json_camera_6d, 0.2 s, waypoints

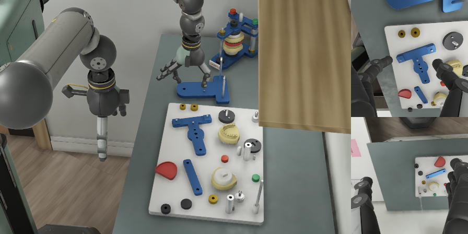R -161 34 1178, 0 72 70, 9 -69 72, 126, tips 0 -75 145, 23 74 147, 0 74 147, -23 74 147. L 48 -121 1651, -1 72 70, 97 19 -18, 69, tips 0 50 145, 23 -101 130, 0 -37 147, -23 -101 130. Base. Camera 1223, 0 -72 -70
{"right": {"position": [-0.161, 0.034, 1.178], "rotation": [-0.996, -0.061, 0.063, 0.088, -0.693, 0.716], "gripper": 0.126, "thumb": [0.000, -0.075, 0.145], "index": [0.023, 0.074, 0.147], "middle": [0.000, 0.074, 0.147], "ring": [-0.023, 0.074, 0.147]}, "left": {"position": [0.048, -0.121, 1.651], "rotation": [0.258, -0.670, 0.696, 0.966, 0.188, -0.177], "gripper": 0.069, "thumb": [0.000, 0.050, 0.145], "index": [0.023, -0.101, 0.130], "middle": [0.000, -0.037, 0.147], "ring": [-0.023, -0.101, 0.130]}, "base": [0.000, 0.000, 0.000]}

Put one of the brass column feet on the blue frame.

{"right": {"position": [-0.161, 0.034, 1.178], "rotation": [-0.996, -0.061, 0.064, 0.088, -0.693, 0.715], "gripper": 0.126, "thumb": [0.000, -0.075, 0.145], "index": [0.023, 0.074, 0.147], "middle": [0.000, 0.074, 0.147], "ring": [-0.023, 0.074, 0.147]}, "left": {"position": [0.059, -0.106, 1.681], "rotation": [0.592, -0.562, 0.578, 0.806, 0.414, -0.422], "gripper": 0.052, "thumb": [0.000, 0.040, 0.145], "index": [0.023, -0.103, 0.129], "middle": [0.000, -0.029, 0.147], "ring": [-0.023, -0.103, 0.129]}, "base": [0.000, 0.000, 0.000]}
